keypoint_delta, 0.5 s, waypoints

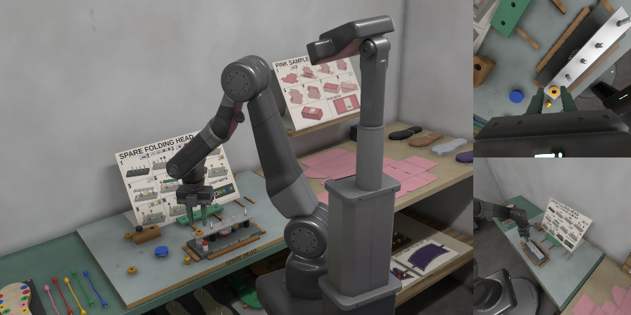R -178 776 1314, 0 100 0, 98 0 -19, 33. Base. Camera 1699, -3 39 92, 100 7 0

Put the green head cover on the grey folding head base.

R493490595491501527510500473 B500500500
